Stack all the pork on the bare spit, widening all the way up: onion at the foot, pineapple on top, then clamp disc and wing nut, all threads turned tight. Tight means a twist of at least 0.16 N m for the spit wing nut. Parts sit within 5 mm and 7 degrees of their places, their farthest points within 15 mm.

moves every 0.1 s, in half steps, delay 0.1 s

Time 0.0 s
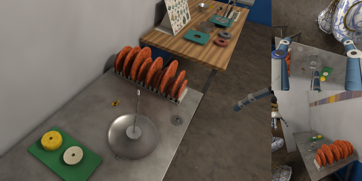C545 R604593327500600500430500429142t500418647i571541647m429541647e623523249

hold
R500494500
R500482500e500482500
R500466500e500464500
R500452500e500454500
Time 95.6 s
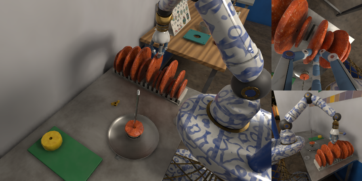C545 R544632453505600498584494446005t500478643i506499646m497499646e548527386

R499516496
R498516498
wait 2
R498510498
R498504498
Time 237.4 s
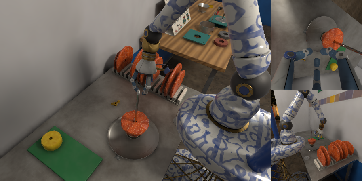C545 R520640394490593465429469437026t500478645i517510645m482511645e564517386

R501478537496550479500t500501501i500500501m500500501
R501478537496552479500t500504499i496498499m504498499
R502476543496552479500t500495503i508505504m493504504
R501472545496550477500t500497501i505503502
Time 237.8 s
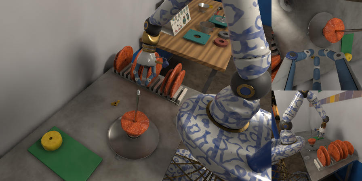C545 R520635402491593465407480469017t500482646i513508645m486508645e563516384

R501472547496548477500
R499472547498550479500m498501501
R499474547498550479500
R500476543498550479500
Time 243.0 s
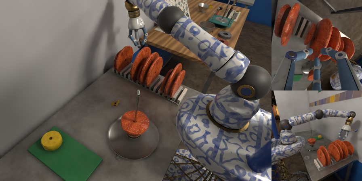C545 R517627472523596485580472447025t500479647i518510647m482510647e539564409

R500552500e488524498
R500556500e489526496
R500556500e490528498
R500556500
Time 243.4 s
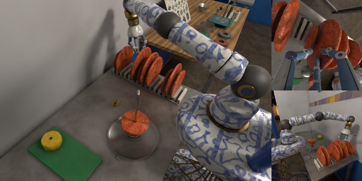C545 R517639472523596485580472447025t500479647i518510647m482510647e537569408

R500556500
R500556500
R500556500
R500554500
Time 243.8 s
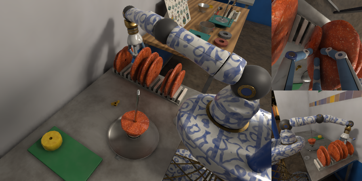C545 R517650472523596485580472447025t500479647i518510647m482510647e536575409

R500546500
R500536500
R500526500
R500514500
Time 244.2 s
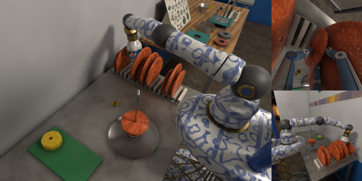C545 R517660472524596485580472447025t500479647i518510647m482510647e536581410

R500506500
hold
hold
Rt500503500i498499500m503498500
Rt500505500i496498500m505497500
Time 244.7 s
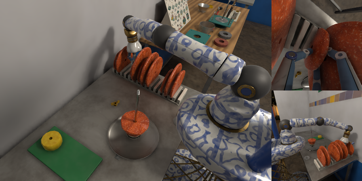C545 R517661472523596485580472447025t500479647i518510647m482510647e536582410

hold
Ri496497500m505497500
Rt500499500i495497500m505497500
Rm506496499
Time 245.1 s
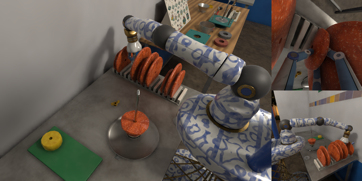C545 R517661472523596485580472447018t500482647i515509647m486508648e536582410

Ri495497500m506496499
Ri494497499m506496499
Ri494496499m506496499
Ri494496499m506496499
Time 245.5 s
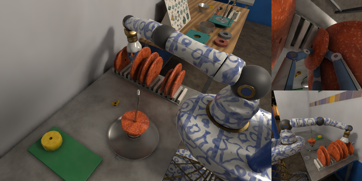C545 R517661472523596485580472447012t500480647i510506647m491506648e536582410

Ri495496499
Rt500509496i491494494m510493493
Rt500517492i482489486m519488485
Rt500523488i476485479m526484478
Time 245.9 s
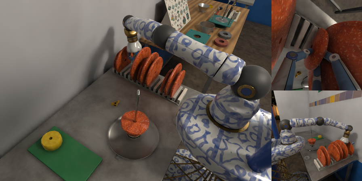C545 R517661472523596485580472447007t500480647i507504647m494504647e536582410

Rm525485479
Ri477486481
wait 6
R502492500
R502486500
R500474500
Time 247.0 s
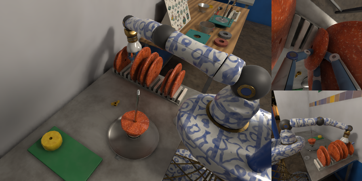C545 R517661472523596485580473447005t500481646i506504646m495503647e536582410

R500464498
R500448498
R500436500
R500426498
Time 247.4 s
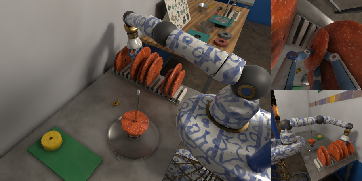C545 R517654472523596485581473447005t500482646i506504646m495503647e536577409

R497416493m524486480
R489404484i477487482
R483394474
R477390463
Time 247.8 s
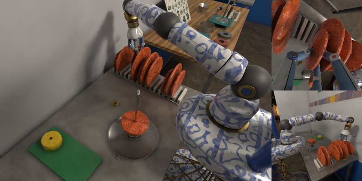C545 R516637471523596485580473447004t500481646i506503646m495503646e536568407

R472388456e494452466
R467384453502498498500
R464384454504492499500
R463386462512482500500
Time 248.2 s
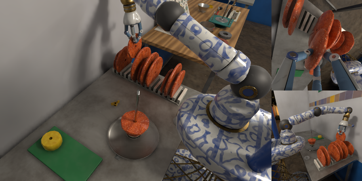C545 R510613462523596486581473447004t500481646i506503646m495503646e535557400

R461390470518474503500
R458394475524466503500
R461400482528458501500
R460406484531454500500
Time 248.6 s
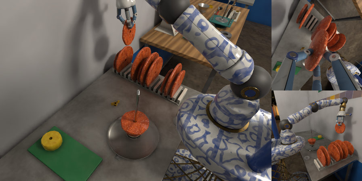C545 R501590456523597502589480460004t500481646i506503646m495503646e535546391

R463412482529454498500
R465418483527452497500
R466422485527450495500
R469424484528450493500
